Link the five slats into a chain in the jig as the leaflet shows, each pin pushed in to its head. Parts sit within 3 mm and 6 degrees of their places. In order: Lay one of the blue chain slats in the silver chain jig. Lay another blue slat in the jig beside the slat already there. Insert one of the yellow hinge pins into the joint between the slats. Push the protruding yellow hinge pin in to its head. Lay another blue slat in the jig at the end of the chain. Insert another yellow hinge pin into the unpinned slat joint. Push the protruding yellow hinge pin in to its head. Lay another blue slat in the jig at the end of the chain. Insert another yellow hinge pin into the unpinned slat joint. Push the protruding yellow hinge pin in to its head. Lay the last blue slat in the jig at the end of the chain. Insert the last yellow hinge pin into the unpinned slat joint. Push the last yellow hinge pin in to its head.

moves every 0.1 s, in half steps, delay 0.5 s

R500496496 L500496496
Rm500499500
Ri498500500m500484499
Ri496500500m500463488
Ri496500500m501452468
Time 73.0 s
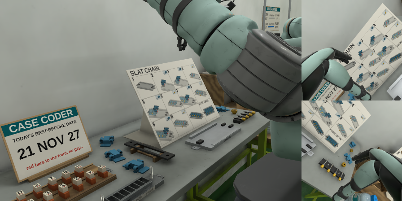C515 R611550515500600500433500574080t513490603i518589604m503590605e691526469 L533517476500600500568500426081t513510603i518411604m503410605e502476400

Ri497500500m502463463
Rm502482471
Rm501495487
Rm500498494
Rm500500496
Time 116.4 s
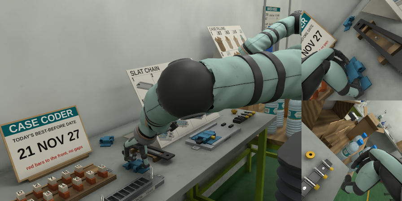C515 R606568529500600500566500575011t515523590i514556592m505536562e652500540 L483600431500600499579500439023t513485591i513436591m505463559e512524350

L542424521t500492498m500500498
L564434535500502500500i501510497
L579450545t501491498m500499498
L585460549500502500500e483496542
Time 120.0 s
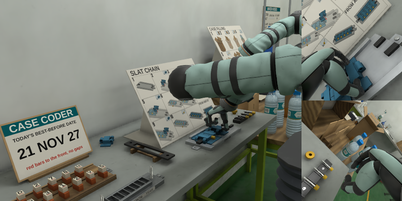C515 R606568529500600500566500575011t515523590i514556592m505536562e652500540 L556596488500600500574500433024t514486591i514437591m505462552e520536421

L498496494
L494496498
L494498494
L494498490500500500500
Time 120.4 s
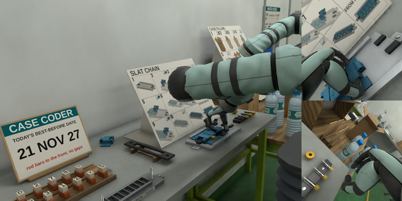C515 R606568529500600500566500575011t515523590i514556592m505536562e652500540 L555597487500600500574500433024t514486591i514437591m505462552e519536421

L494498490
L494498490
hold
hold
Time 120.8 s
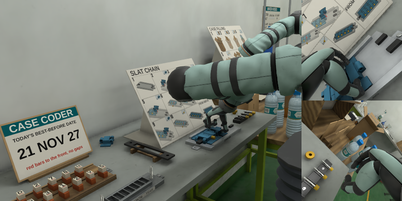C515 R606568529500600500566500575011t515523590i514556592m505536562e652500540 L554597486500600500574500433024t514486591i514437591m505462552e519536420

hold
hold
hold
L500498496
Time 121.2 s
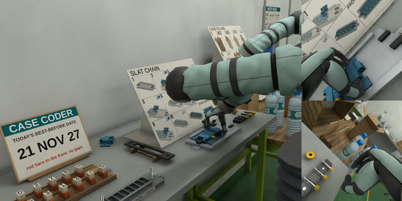C515 R606568529500600500566500575011t515523590i514556592m505536562e652500540 L553597485500600500574500433024t514486591i514437591m505462552e518536418

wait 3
L500500498t500495499i501504499
Lt500499500i500501500
Lt500501500i500499500
Lt499502500i500499500
L500498498t499503500i500498500
L500494498t499503500i500497500
L500476496t500506502i499494501m500501504
L500456494t500504501i499496501m500500505
L488436486500504500500t500502501m500500506
L472422472500510500500m500500505
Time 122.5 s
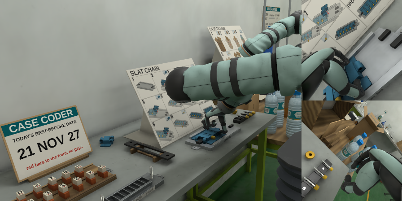C515 R606568529500600500566500575011t515523590i514556592m505536562e652500540 L553597484500600500574500433027t514488591i513435591m505462552e518536418

L457424457500516500500m500500504
L443430445498520500500m500501504
L437436441498522500500
L435440439500522500500
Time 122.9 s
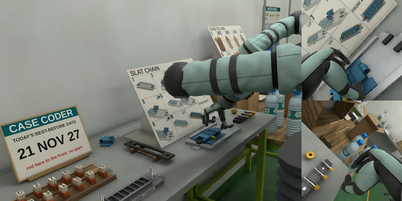C515 R606568529500600500566500575011t515523590i514556592m505536562e652500540 L552591484500600500574500433034t513493592i513430592m505463556e517533418

L435442439500522500500
L437442439498522500500
L437440439498522500500
L435440441500522500500
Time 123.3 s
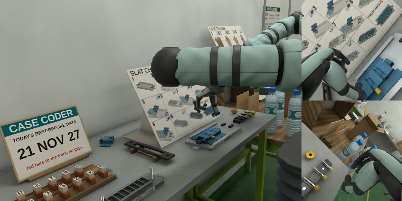C515 R606568529500600500566500575011t515523590i514556592m505536562e652500540 L543576476500600500566500425034t513492592i513430592m505463561e509522402

L435440441500522500500
L437442441500522500500
L439444441498522500500
L441446445498520500500
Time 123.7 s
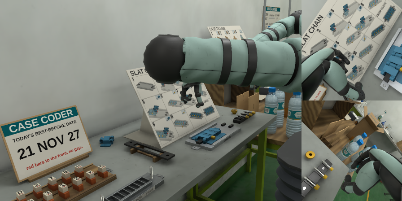C515 R606568529500600500566500575011t515523590i514556592m505536562e652500540 L527562461500600500550500414033t513492592i513430592m505464562e507515376

L453456457500516500500
L468468468500512500500
L484482484500508500500
L498492496
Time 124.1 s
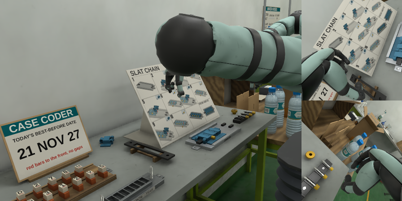C515 R606568529500600500566500575011t515523590i514556592m505536562e652500540 L512549448500600500535500406033t513492592i513430592m505464562e512508354

hold
hold
hold
hold
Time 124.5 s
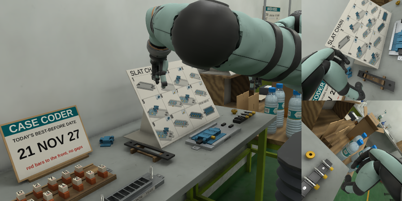C515 R606568529500600500566500575011t515523590i514556592m505536562e652500540 L503541439500600501524500403033t513492592i513430592m505464562e518504344

hold
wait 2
B504500500
B515499500
L500500504498500500500 B529499500
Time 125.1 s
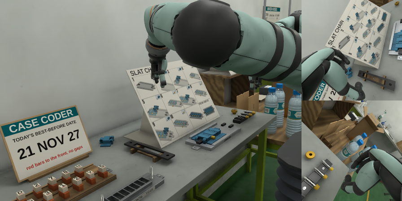C515 R605568529500600500566500575011t515523590i514556592m505536562e652500540 L503541439501600500523500403033t513492592i513430592m505464562e518504343

B541499500
B546499500
B545498499
L504494496 B537498499
R512492492502500502500 B523499500
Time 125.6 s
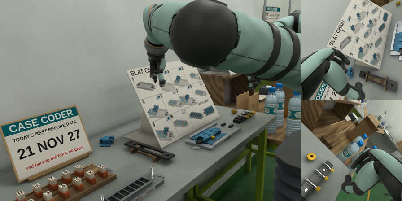C515 R603567531500600500566500575011t515523590i514556592m505536562e650500542 L501540441500600501523501403033t513492592i513430592m505464562e516504346

R516490488
hold
hold
hold
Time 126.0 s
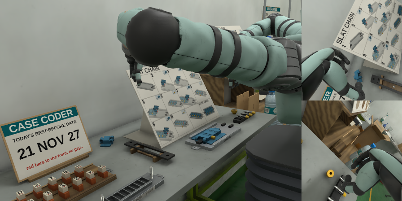C515 R587569547501600499566500575011t515523590i514556592m505536562e636500555 L484542457501600499523499403033t513492592i513430592m505464562e502504360

hold
hold
hold
hold
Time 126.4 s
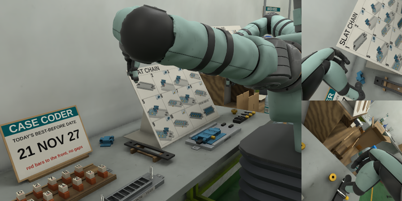C515 R587567547499600500566500575011t515523590i514556592m505536562e633499559 L484540457500600500523500403033t513492592i513430592m505464562e498503362

hold
hold
hold
R500500502 L500500502
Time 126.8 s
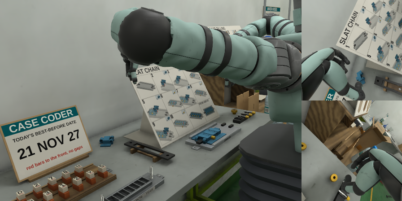C515 R585568548500600500566500575011t515523590i514556592m505536562e632500559 L482541459501600499523499403033t513492592i513430592m505464562e498504363

R502500500e496500500 L502500500e498492502
Re496496498 Le500482502
R504498498e494494498 L504498498e500478502
Re494496498 Le498482504
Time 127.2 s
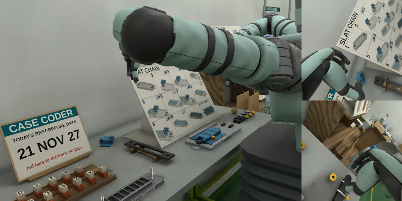C515 R586568548500600500566500575011t515523590i514556592m505536562e632500559 L483541458500600500523500403033t513492592i513430592m505464562e498504363

Re496492498 Le498478502
Re496494498 Le498478502
Re496494496 L502498498e500476502
R504498498e498494496 Le500480502
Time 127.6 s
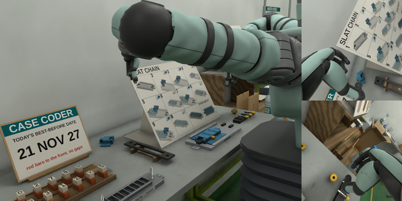C515 R586568548500600500566500575011t515523590i514556592m505536562e632499559 L483541458500600500523500403033t513492592i513430592m505464562e498501363

Re498494496 Le500482502
Re500496498 Le498488504
R502496500 L502496500
L502494500
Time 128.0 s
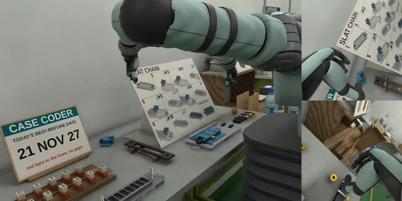C515 R585568548500600500567500575011t515523590i514556592m505536562e631497559 L483541458501600500523499403033t513492592i513430592m505464562e498496363

hold
hold
hold
R506502486504500498500t500499500i500501500
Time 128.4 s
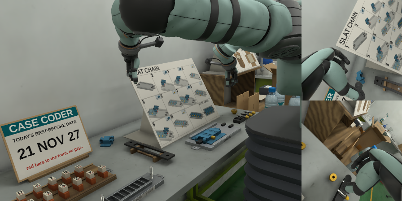C515 R586568548500600500566500575011t515523590i514556592m505536562e631495558 L483541458500600500523499403033t513492592i513430592m505464562e498492363

R510512472506498494500t499493501i499506500
R521524456510496490500t499491500i499509499
R533536444516496486500
R539542435518496484500
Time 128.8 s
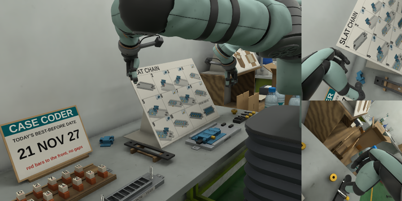C515 R586568548500600500566500575011t515523590i514556592m505536562e631495558 L483541458501600500523499403033t513492592i513430592m505464562e498492363

R541546433518498482500i500501500
R537554443516498484500
R531558454512498488500
R520552472506498494500
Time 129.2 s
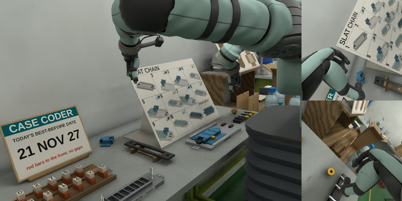C515 R589573541506600507565491576020t514516591i514562592m505536562e625496557 L483541458500600500523500403033t513492592i513430592m505464562e498492363

R508540490502498498500
R506522498
hold
hold
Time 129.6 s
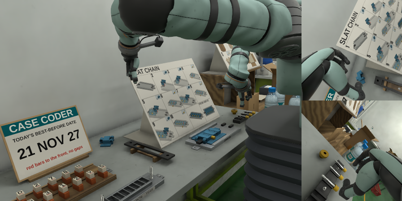C515 R597585528518596520561473575024t514514590i513565591m505536562e606502549 L483541458500600500523500403033t513492592i513430592m505464562e498492363

hold
hold
hold
R500496500
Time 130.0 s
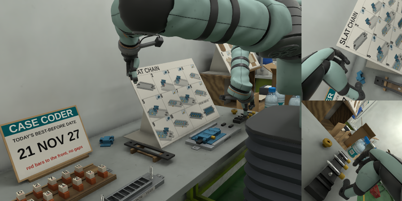C515 R599592526520595523559470575024t514514590i513565591m505536562e601511546 L483541458500600500523500403033t513492592i513430592m505464562e498492363

hold
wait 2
R504510504500502500500t500505500i500495500
R504524508
R504524506e514530502
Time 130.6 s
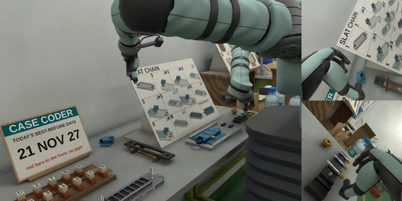C515 R599592525519596522559470575024t514514590i513565591m505536562e601510546 L483541458500600500523500403033t513492592i513430592m505464562e498492363

R504520502i500495500
R502514500i500495500
R502506498t500502500
R502500500t501503500i501495500
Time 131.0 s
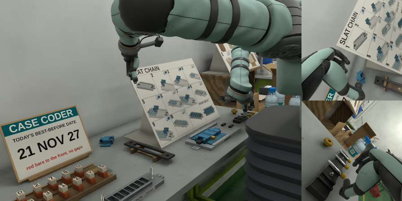C515 R599594526520595522560470574021t514516590i514562591m505536562e601511546 L483541458500600500523500403033t513492592i513430592m505464562e498492363

Rt501504500i501495500
Rt501504500
Rt500504500i500495500
Rt500503500i500495500
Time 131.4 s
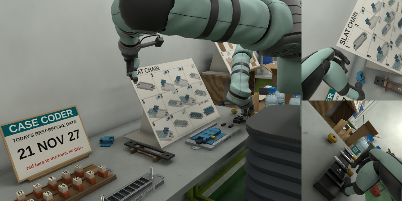C515 R599598527520595522560470574015t514519590i514557591m505536562e603517546 L483541458500600500523500403033t513492592i513430592m505464562e498492363

Rt500503500i500495500
Rt500503500i500495500
Rt500499500i500499500
Rt500501498i500498498m500500499
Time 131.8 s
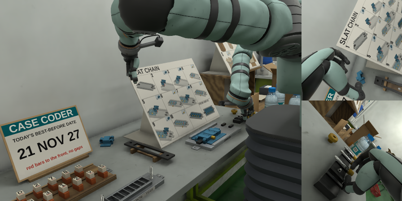C515 R599599527520595522560470574008t515523591i515552591m505536562e603517546 L483541458500600500523500403033t513492592i513430592m505464562e498492363

Rt500504497i501496496m500500497
R502494498t501506497i501495497
R502476496m500500497
R498458490498500500500t501506498i501495498m500500497
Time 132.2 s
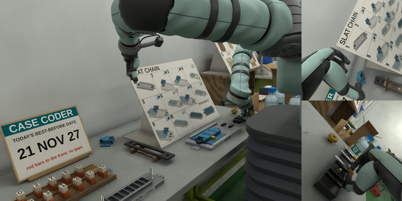C515 R599599527520595522560470574003t515526591i515547592m505536562e603517546 L483541458500600500523500403033t513492592i513430592m505464562e498492363

R481458464496502504500i501494498
R465468434492502506500m500500497
R455480421490502508500
R453492417490502508500
